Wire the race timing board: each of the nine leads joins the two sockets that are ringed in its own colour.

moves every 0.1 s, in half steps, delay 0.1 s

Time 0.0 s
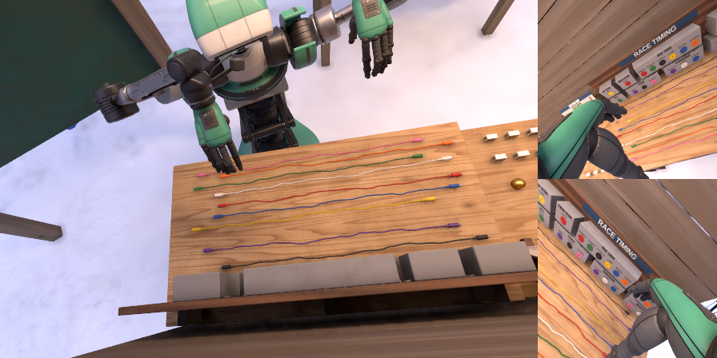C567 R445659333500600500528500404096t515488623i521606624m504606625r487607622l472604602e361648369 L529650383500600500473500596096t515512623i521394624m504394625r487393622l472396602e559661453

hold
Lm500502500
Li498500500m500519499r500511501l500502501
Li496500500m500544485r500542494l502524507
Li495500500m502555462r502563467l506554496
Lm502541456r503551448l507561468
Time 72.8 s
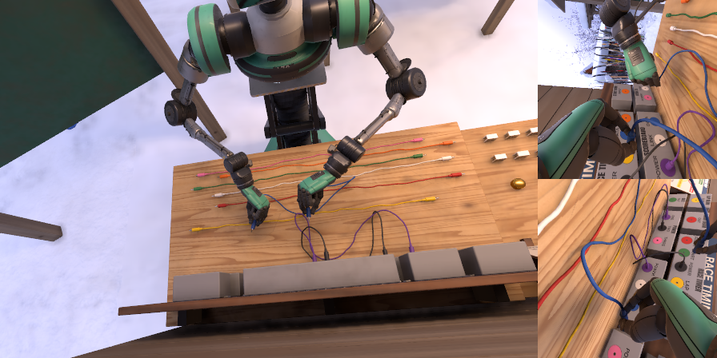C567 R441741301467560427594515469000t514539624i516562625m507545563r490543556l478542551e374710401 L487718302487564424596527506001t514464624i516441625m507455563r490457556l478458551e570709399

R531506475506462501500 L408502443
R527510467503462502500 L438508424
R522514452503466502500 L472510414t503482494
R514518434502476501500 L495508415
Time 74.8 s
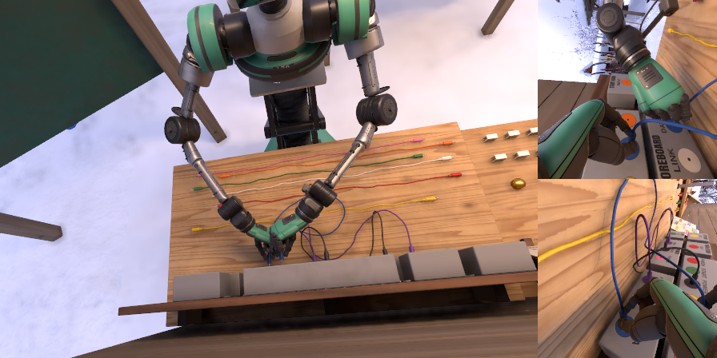C567 R451746271496562422598518509000t516539625i515563626m507545564r490543556l478542551e385700375 L468721272488564424596527507002t515464625i516440626m507455563r490457557l478458552e545702376

R502498492 L501498491
R501500494 L501500494
R501500494 L501500494
hold
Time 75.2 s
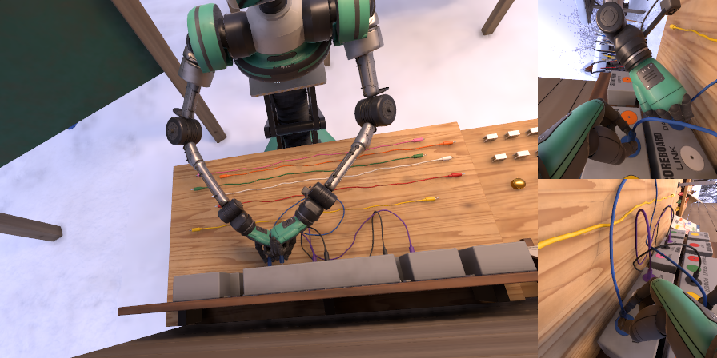C567 R452746270496562422598518509000t516539624i515563626m507545564r490543556l478542551e386700373 L469720270488564424596528508002t515464625i516440626m507455563r490457557l478458552e544701375

Lt500490497i501509497
Lt500489496i501511496
Rt499508497 Lt501487496i502512496m500500499r500500499
R498500499 Lt501485495i502514495l501500499
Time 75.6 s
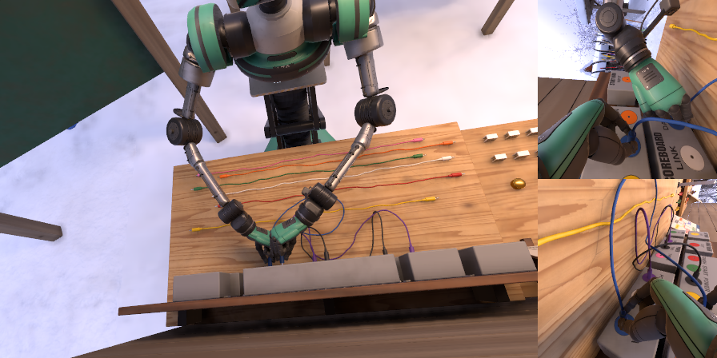C567 R452746269496562422598518509000t516539624i515563626m507545564r490543556l478542551e387700373 L469720269488564424596527508002t515464625i516440626m507455563r490457557l478458552e544701374

Lt501484494i503515494
R499500497 Lt501482494i503517494
R499500497
hold
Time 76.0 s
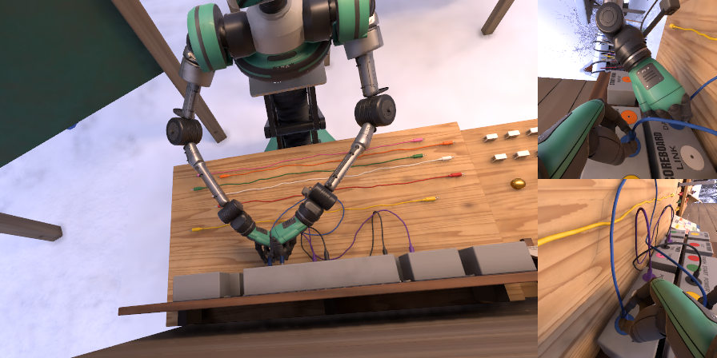C567 R452746269496562422598518509000t514539624i515563626m507545564r490543556l478542551e387700373 L469720269488564424596527508001t516464624i516441625m507455563r490457556l478458551e544701374

Rt501509497i501489497
R499500497t502511496i502487496m500500499
Rt501513496i502486496
R499500495t503522491i504477491m500499500 L500500496t502473488i504526488m499500501l500500501
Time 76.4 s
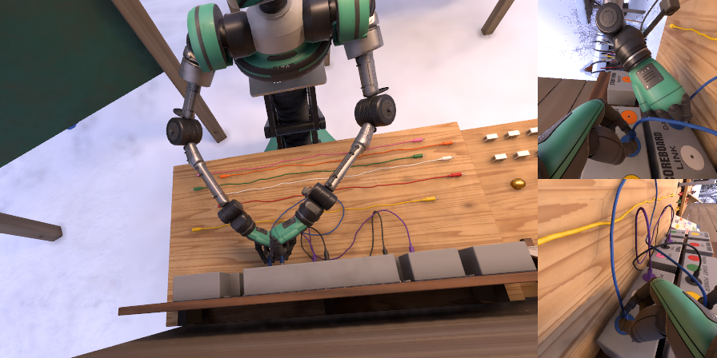C567 R452746269496562422598518509000t515539624i515563625m507545563r490543556l478542551e387700373 L469720269488564424596527508001t516464625i516440626m507455563r490457556l478458551e544701374

R499500490t504533483i506467483r500500501 L502500489t504464481i507536480
R499500483t505537480i507464480m500500501 L503500483t505463480i507536479
R498498476m500501500r500500499 L504502477t504463480i506537479
R498498473 L505504475i507537479m500500499
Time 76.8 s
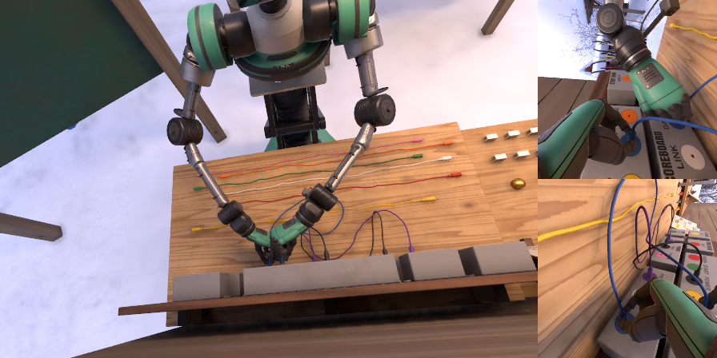C567 R452746268496562422598518510000t515540624i516561625m507544563r490543557l478542551e388700372 L469720268488564424596527508000t515462624i516441625m506455563r490457556l478458551e543700374

R497500475 L507504476l500500499
R495502474 L505504475
R496502472 L506506474
R494502471 L508506475
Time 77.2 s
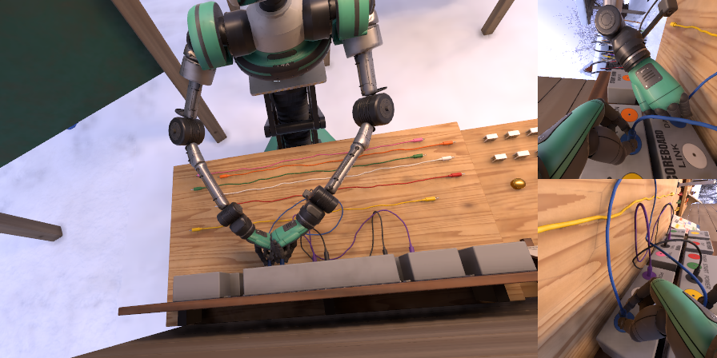C567 R452746267497563422598518510000t516540624i517561625m507545563r490543556l478542551e389700371 L469720267488564424596527508000t517462624i516440626m506455562r490457556l478458551e542699373

L506506478
hold
hold
R499500486500508500500 L502502492
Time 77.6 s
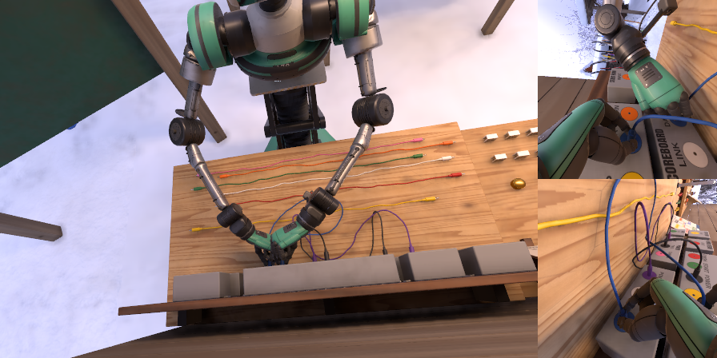C567 R452746267497563422598518510000t517540624i517562625m507545563r490543556l478542551e390699371 L469721266488564424596528508000t516462624i516440626m506455562r490457556l478458551e541699372

R501500494504512500500 L502500501
R502500489 L502500501
R497500482t504537479m500500499 L502500501
R496498479
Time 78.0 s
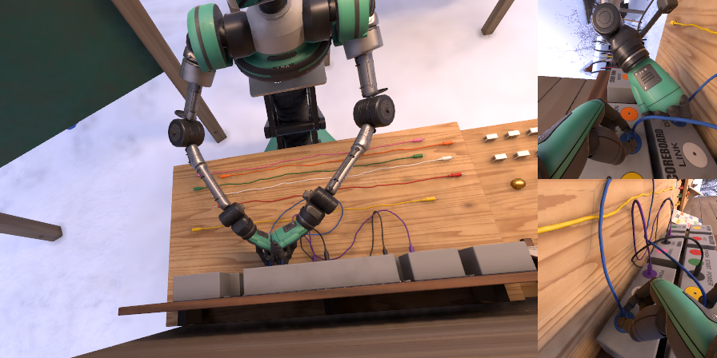C567 R452746267494565424598517507000t517540624i517561625m507545563r490543556l478542551e389699371 L469721267488564424596527508000t515462624i516440626m506455562r490457556l478458551e543700373

R495498476 Lt506464480
R497500475
R495500474
hold
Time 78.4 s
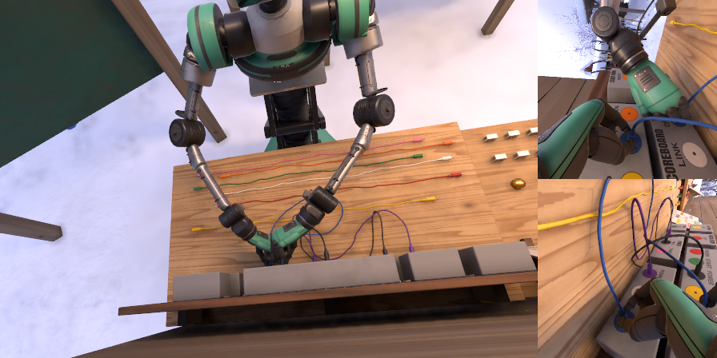C567 R452746266494565424598517507000t518540624i517562625m507545562r490543556l478542551e390699370 L469721267488563424596527508000t514462624i516440626m506455562r490457556l478458551e542700373

hold
R494500483
hold
Rt502534481i506466483 Lt507466482i507535481
R496500488t501531484i505470486 Lt506469485i506532484
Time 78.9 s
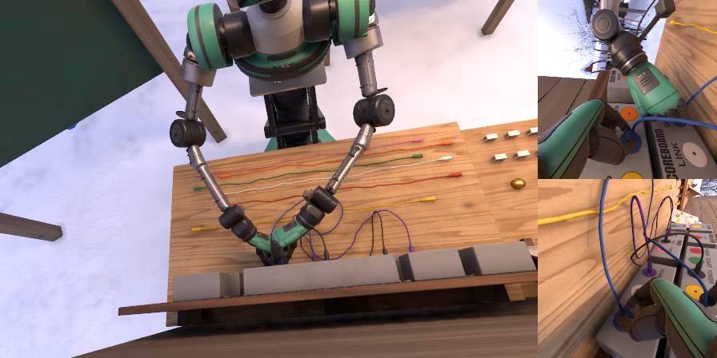C567 R453746265494565424598517507000t518540624i517561625m507545562r490543556l478542551e391699370 L469720267488563424596527508000t515462624i516440626m506455562r490457556l478458551e542700373

R495500492t500528486i504472488 L502500501t506472487i505529486
R498500496t500526488i504474489 Lt506474488i505527487
R498500499t501524489i504475490 Lt505475489i504526488
Rt501523490i503476491 L501500503t505476490i504525489
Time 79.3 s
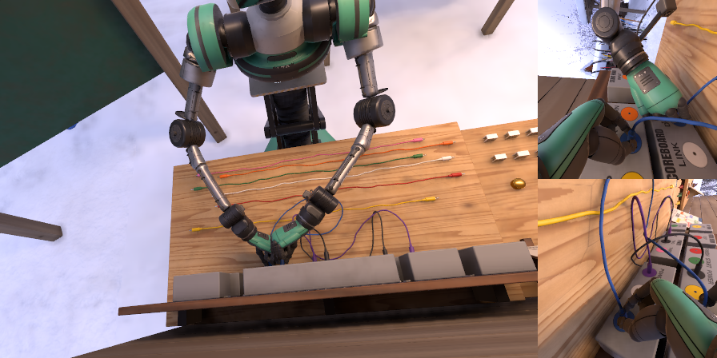C567 R452746266494564424598517506000t518540624i518562625m507545562r490543556l478542551e390699370 L469720267488564424596527508000t516462624i516440626m506455562r490457556l478458551e543700373

R498502499i500476490 L501500503t504477491i503524490
Rt501521491 Lt504478491
Rt502519492 Li503523490
Rt506520491i504477491 Li504523491
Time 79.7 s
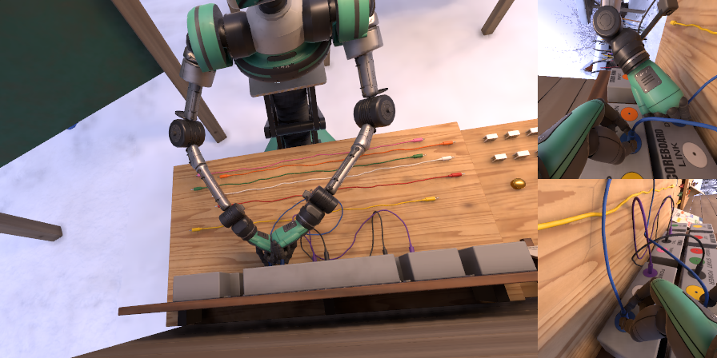C567 R452747266493565424598517506000t514541624i515563626m507545562r490543556l478542551e390699371 L469720267488564424596527508000t515463624i516440626m506455562r490457556l478458551e543700373

R500498496t506520492 Lt505478491
Rt506522491i504477491 Li497524489
R499498490t507532483i507467484m500500501 Lt504480492i495525488
R495498481t508536480i508464481 Lt506481492i498525489
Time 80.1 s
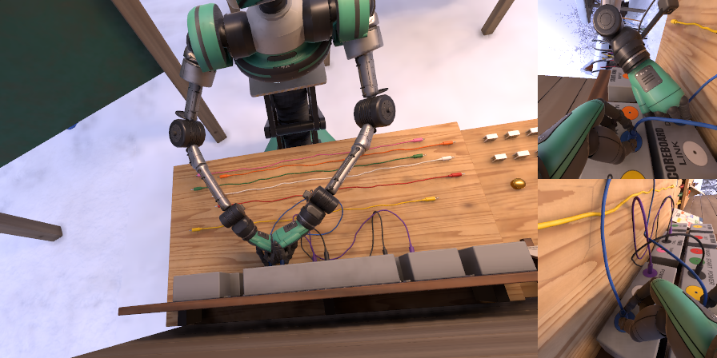C567 R452746266493565424598518506000t515540624i515562625m507545562r490543556l478542551e390699371 L469720267489564424596527509000t515461624i519439626m506455562r490457556l478458551e543700373

R495498476 Lt508479492i503523491
R495500476i508463480
R493502480t502535480
hold
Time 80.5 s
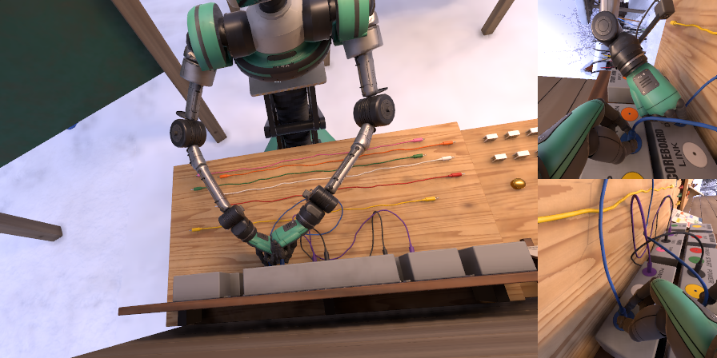C567 R452746265494565424598517507000t519541624i515562625m507545563r490543556l478542551e391699370 L469720267488563423596527508000t516462625i517439626m506455562r490457556l478458551e543700373

hold
R497502486497504501500t502533482i507465482
R496502491t501529485i506469485
R498502496t500526487i505471487
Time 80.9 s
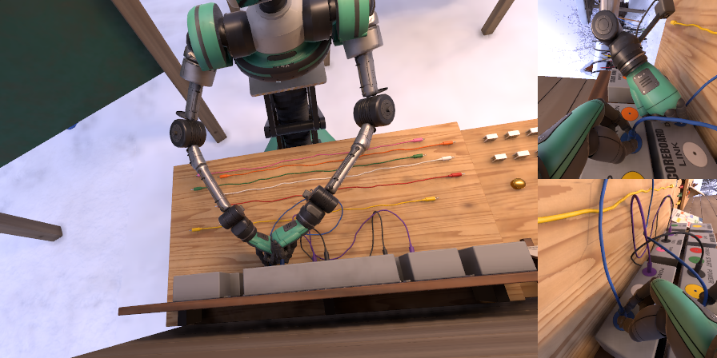C567 R452746265493565424598518506000t518541624i516562625m507545563r490543556l478542551e391699370 L469720267488563423596527508000t517462625i518439626m506455562r490457556l478458551e543700373

R498502499t500525489i504473489
R498502499t501523490i504475490
R498502499t500522490
Rt500521491i500475490
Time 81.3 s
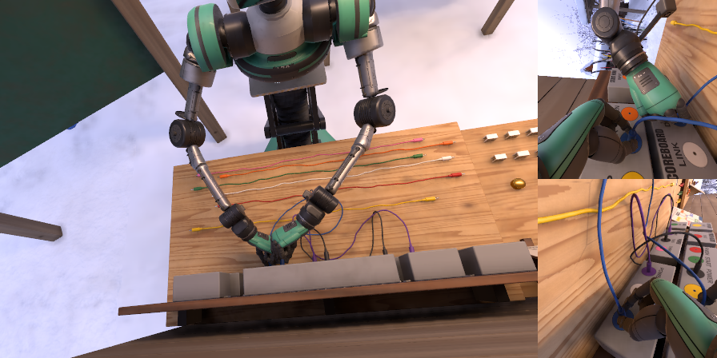C567 R452745265493564423598517505000t518541624i520563626m507545563r490543556l478542551e390699370 L469720267488563424596528508000t517462625i518439626m506455562r490457556l478458551e543700373

Rt500520491i499476490
Rt500515494i498480493 Lt505484494i501518493
R498504499t500505498i499494498 Lt502494498i500506498
R500500496t502500500i503500500 L501500498t500501500i500499500
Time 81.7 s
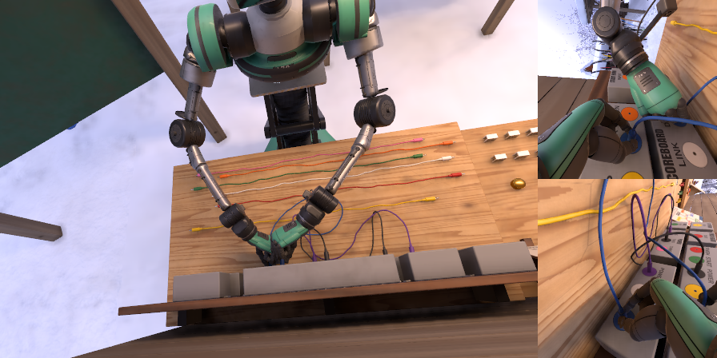C567 R452746266493564424598518505000t517541624i516563626m507545563r490543556l478542551e390699370 L469720267488563424596528508000t517462625i517439626m506455562r490457556l478458551e543700373

Rt501499500i502501500 Lt500501500
R499500497t500498500i501501500 L502498501t500502500i500499500
Rt500498500i501502500 Lt500502500i500498500
R500498504t500497500i501502500 L500500504
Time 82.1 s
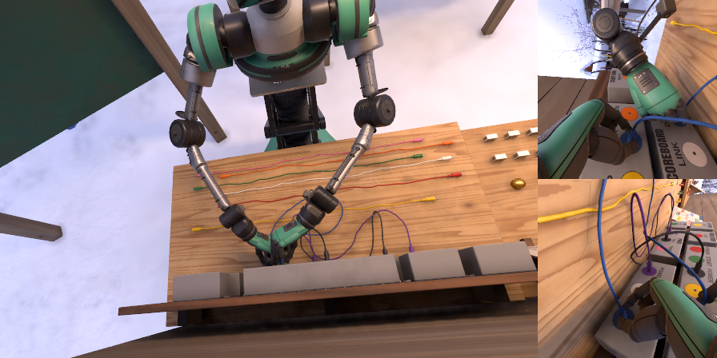C567 R452746265492564424598518505002t518539624i519566626m507545563r490543556l478542551e390699370 L469720267488564424596527508004t516465625i517437627m506455562r490457556l478458551e543700373

R499496521t499490500i501505499m500499504r500500503l500499501 L497496524t500508500i500494499m500501504r500502502l500501501
R498492538t498490500i498504499m500500506r500499504l501498505 L496490549t499508500i498495499m500502507r500502506l501502505
R496486558t498492500i497501499m500500506r500498507l500499504 L495482574i498498499m500501509r500500505l501502504
R494482573t498496500i497498500m499500506l500499503 L495478590r500501504l501502506
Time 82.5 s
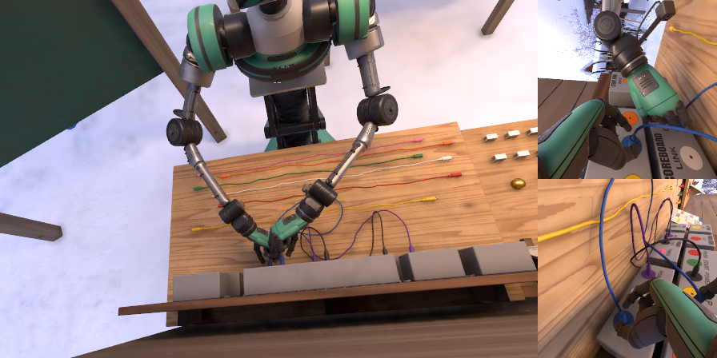C567 R452745270492564424598518505013t517530624i519571625m507545568r490542559l479540554e387700372 L469719273488564424596527508013t516472625i516431626m506457567r490459560l478460553e546702376

R495478583500504500500i497496500m499499505r500501503l500500502 L504476598i499502500m500500503r500500502e535538554
R493476582500508500500t499499500r500500502 L520476596m500500502r500500502l500500504e541534557
R485478572499518497500r500500502l500500502 L553482578503494499500m500500502r500500502l500500502
R475482557498528496500m500500501 L583492559504486498500r500500502
